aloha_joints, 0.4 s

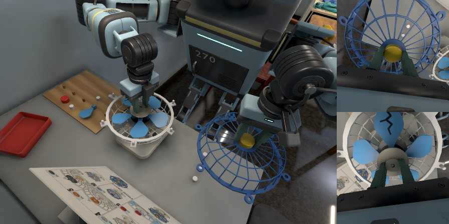R joints 126 31 -91 107 -84 91 -4, 471 -108 190, 0 0 -100, -98 17 0, 30. L joints 142 50 -96 114 109 -95 78, 448 222 271, 0 -1 -100, 24 -97 1, 38. Torso joints 382. Base. Camera 789 164 644, -59 -31 -75, -55 83 10
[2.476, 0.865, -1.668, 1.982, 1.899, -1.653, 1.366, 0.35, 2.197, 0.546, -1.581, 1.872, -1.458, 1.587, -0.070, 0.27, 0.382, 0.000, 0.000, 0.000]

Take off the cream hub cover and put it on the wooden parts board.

[2.477, 0.865, -1.668, 1.982, 1.900, -1.654, 1.367, 0.00, 2.225, 0.543, -1.557, 1.861, -1.425, 1.618, -0.074, 0.00, 0.382, 0.000, 0.000, 0.000]
